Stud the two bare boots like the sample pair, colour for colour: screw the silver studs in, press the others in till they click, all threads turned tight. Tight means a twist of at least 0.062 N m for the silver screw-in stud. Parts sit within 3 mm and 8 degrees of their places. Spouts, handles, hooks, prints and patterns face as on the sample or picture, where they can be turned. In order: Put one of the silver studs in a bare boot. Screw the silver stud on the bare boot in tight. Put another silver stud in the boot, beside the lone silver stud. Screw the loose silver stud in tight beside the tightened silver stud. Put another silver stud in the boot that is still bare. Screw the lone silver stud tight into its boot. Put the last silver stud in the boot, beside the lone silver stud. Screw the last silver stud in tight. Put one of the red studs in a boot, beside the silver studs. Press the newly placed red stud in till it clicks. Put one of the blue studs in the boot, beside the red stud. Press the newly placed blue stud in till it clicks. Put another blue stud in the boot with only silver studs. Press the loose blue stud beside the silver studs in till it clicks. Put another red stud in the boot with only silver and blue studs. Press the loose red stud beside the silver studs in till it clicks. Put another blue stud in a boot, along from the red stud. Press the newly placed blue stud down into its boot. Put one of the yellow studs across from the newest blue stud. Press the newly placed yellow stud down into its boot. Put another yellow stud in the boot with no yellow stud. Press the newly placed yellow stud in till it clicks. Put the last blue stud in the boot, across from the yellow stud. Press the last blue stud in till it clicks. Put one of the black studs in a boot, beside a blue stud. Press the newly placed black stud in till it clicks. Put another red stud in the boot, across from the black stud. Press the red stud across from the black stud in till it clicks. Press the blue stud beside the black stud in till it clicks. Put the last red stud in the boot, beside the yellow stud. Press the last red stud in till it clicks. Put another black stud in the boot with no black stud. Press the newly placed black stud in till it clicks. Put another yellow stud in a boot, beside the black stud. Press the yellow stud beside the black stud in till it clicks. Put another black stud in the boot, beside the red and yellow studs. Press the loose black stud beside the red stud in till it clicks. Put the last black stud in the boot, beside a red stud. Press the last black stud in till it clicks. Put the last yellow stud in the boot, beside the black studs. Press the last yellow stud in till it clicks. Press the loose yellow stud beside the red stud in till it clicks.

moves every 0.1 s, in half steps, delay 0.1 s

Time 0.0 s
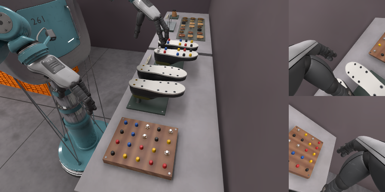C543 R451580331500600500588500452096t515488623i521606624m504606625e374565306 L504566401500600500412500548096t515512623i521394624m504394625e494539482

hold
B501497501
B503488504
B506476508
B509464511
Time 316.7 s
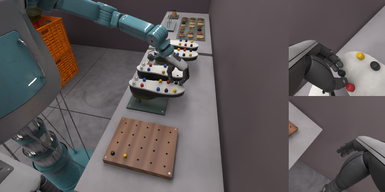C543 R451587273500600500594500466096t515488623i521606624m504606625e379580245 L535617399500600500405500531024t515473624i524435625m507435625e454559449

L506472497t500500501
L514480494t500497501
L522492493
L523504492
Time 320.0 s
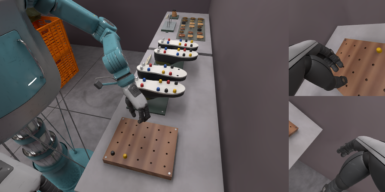C543 R451587273500600500594500466096t515488623i521606624m504606625e379579245 L490622348500600500426500568021t515471624i524435625m507435625e453572436

L426538431500518500500e491532452
L429540433500516500500
L436546437500516500500
L443550445499514502500
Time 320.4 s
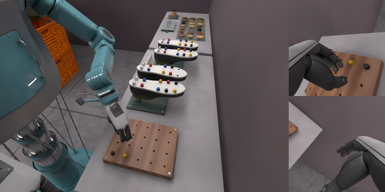C543 R451587273500600500594500466096t515488623i521606624m504606625e379580245 L475630333500600500436500577021t515471624i524435625m507435625e451579426

L461550463
L479544480500502500500
L490538493
L496528498
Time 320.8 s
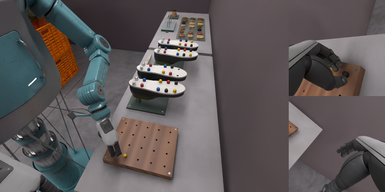C543 R451587273500600500594500466096t515488623i521606624m504606625e379580245 L468640326500600500440500580021t515471624i524435625m507435625e446585418

L502516501
hold
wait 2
L500502500t500495500i500503501m500506500
hold
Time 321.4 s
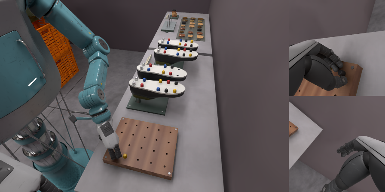C543 R451587273500600500594500466096t515488623i521606624m504606625e379580245 L468643326500600500440500580021t515471624i524435625m507435625e445586417

L500502500t500495500i500504500m500506500
Lt500495500i500506500m500506500
Li500506500m500506500
Lt500501500i500506500m500500499
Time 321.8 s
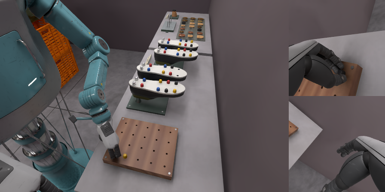C543 R451587273500600500594500466096t515488623i521606624m504606625e379580245 L468643326500600500440500580011t515466625i524440626m507441626e445586417

Li500505500
Lt500493498i499502499m499504498
Lt501490498i499502499m499506499
Lt501491498m500505499
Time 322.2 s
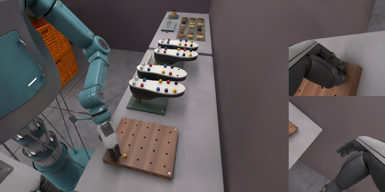C543 R451587273500600500594500466096t515488623i521606624m504606625e379580245 L468643326500600500440500580009t515467625i524444626m507442625e445586417

L500494500t501493498i500502499
L501482503i500503499
L507464508t500493498
L515450519
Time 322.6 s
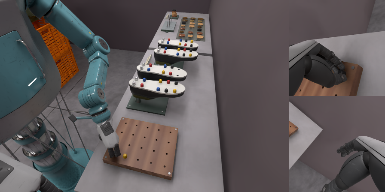C543 R451587273500600500594500466096t515488623i521606624m504606625e379580245 L468642326500600500440500580008t515466625i524443626m507443626e445585418

L534442538500496500500
L550438559500490500500e528460554
L561442573500488500500t500492498
L563448577500486500500
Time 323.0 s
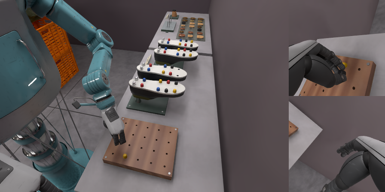C543 R451587273500600500594500466096t515488623i521606624m504606625e379579245 L474630334500600500437500578008t515466625i524443626m507443626e450580425

L566454581500484500500m499505498
L568458581500482500500
L569462582500480500500i499504498
L569464582500480500500
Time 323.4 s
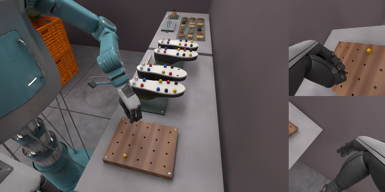C543 R451587273500600500594500466096t515488623i521606624m504606625e379579245 L488620351500600500428500570008t515466625i525443626m507444626e452571439

L568468584500480500500
L567470586502480501500
L570472585502478501500e499456540
L572474586500478500500e499458536
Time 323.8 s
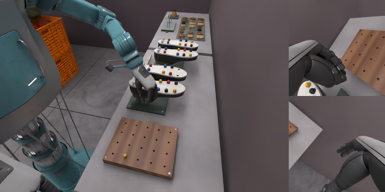C543 R451587273500600500594500466096t515488623i521606624m504606625e379579245 L502613369500600500419500559007t515466625i524443625m506444626e452562449

L572478586501478498500e496464532
L569482587501480498500
L572484586500480500500
L571488588500480500500
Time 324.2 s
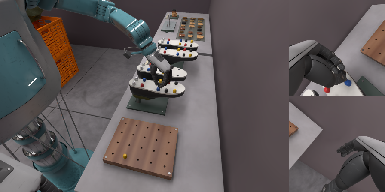C543 R451587273500600500594500466096t515488623i521606624m504606625e379580245 L517608387500600500411500545007t515466625i524443625m506444626e451554456

L571492588500480500500
L569498587501482498500
L563510577501484498500
L553520562500484500500
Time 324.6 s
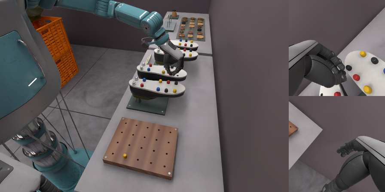C543 R451587273500600500594500466096t515488623i521606624m504606625e379580245 L532606406500600500405500532007t515466625i524443625m506444626e451551458

L534526538500486500500
L516526520501488498500
L505518507
hold
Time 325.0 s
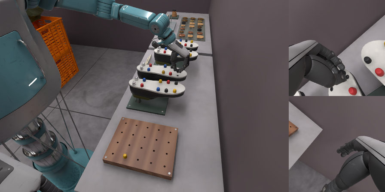C543 R451587273500600500594500466096t515488623i521606624m504606625e379580245 L539612415500600500402500522007t515466625i524443625m506444626e453553455

hold
hold
L500508500
L501518503
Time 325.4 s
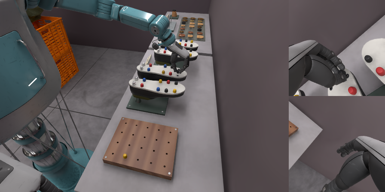C543 R451587273500600500594500466096t515488623i521606624m504606625e379580245 L540612415500600500402500522007t515466625i524443625m506444626e452553455

L499520502
L500516500
L500514500
L500512500
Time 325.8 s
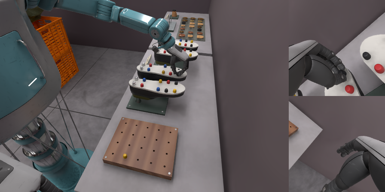C543 R451587273500600500594500466096t515488623i521606624m504606625e379580245 L540616416500600500402500522007t515466625i524443625m506444626e452555454

hold
hold
Lt500494498i499502499m500504498
L500502500t500498500i500501500m500501500
Lt500501500i500499500m500499500
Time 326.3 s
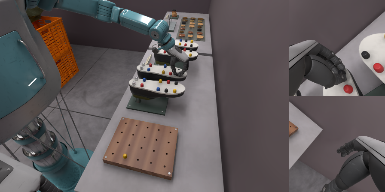C543 R451587273500600500594500466096t515488623i521606624m504606625e379580245 L540617416501600500402501522007t515466625i524443625m506444626e452555454

Lt500501500i500499500m500499500
Lt500502500i500498500m500498500
Lt500503500i500498500m500497500
Lt500505500i500494500m500492500
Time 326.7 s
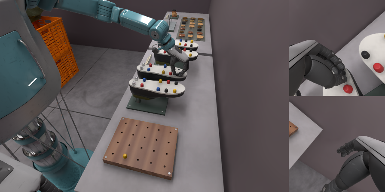C543 R451587273500600500594500466096t515488623i521606624m504606625e379580245 L540617416500600500402500522012t515468625i525441625m506442626e452555454

Li500494500m500492500
Lt500504500m500495500
Lt500502499i499498500
hold
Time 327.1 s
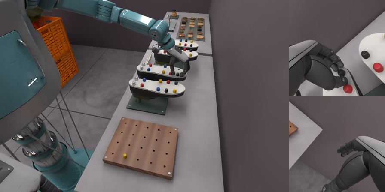C543 R451587273500600500594500466096t515488623i521606624m504606625e379580245 L540617416500600500402500522023t515473625i524435625m506434626e452555454

hold
L500498500t500499500
L500488500
L502476501
L508474498
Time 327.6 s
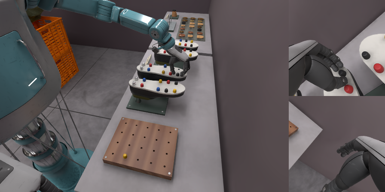C543 R451587273500600500594500466096t515488623i521606624m504606625e379580245 L540615416500600500402500522022t515472624i524435625m506434626e452555454

L514480496
L522492493
L524504493
L515518497
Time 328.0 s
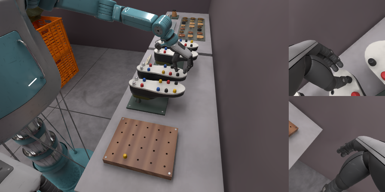C543 R451587273500600500594500466096t515488623i521606624m504606625e379580245 L544612415500600500402500522022t515472624i524435625m506434626e455555451

L505528503
L499534506
L494546506
L494546506t499502501
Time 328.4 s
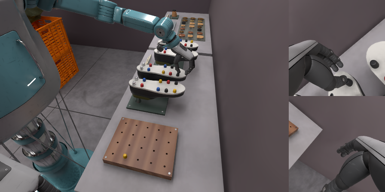C543 R450587273500600500594500466096t515488623i521606624m504606625e379580245 L545614415501600499402502522020t516469623i524435625m506434626e456556450

L497546505503500504500t498503502
Lt498504503
Lt498505503
L494546506
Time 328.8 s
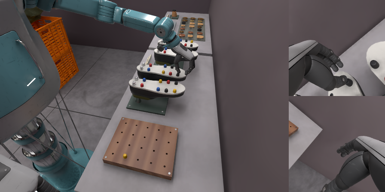C543 R450587273500600500594500466096t515488623i521606624m504606625e379580245 L545614414500600499402501522020t516470624i524435625m506434626e456556449

L495534504
L496510500t498505501
L491490491
L483470477t498507501e493484517
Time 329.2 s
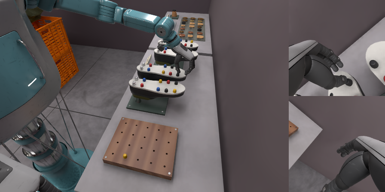C543 R451587273500600500594500466096t515488623i521606624m504606625e379580245 L544613414499600500402499522021t515470625i524435625m506434626e456555450

L465462454499502497500t500502500
L447476429501508498500t501498499
L438494412500514500500
L435504406500516500500
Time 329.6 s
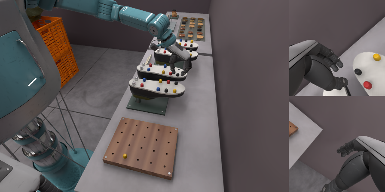C543 R451587273500600500594500466096t515488623i521606624m504606625e379580245 L536608403500600500403500525024t514473625i524435625m506434626e455554452

L433510405500518500500
L430516406500522500500
L432518407499522502500
L434522408499522502500e506524472
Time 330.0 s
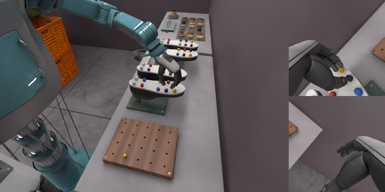C543 R451587273500600500594500466096t515488623i521606624m504606625e379580245 L520611380500600500408500540023t515472624i524435625m506434626e454559449

L435524406500524500500e507526465
L435526406500526500500e507530461
L434530408499526502500e505534457
L435530409499524502500e503534452
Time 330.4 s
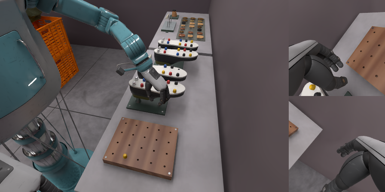C543 R451587273500600500594500466096t515488623i521606624m504606625e379580245 L508615363500600500416500554023t515472624i524435625m506434626e455564443

L435532409500522500500e501534446
L434536411500522500500
L436540411500522500500
L438542412500520500500
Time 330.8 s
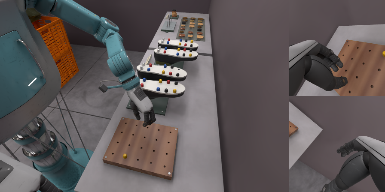C543 R451587273500600500594500466096t515488623i521606624m504606625e379580245 L495623344500600500426500567023t515472624i524435625m506434626e456571432

L441548416500518500500
L442554421498516499500
L453556439498512499500
L471554462
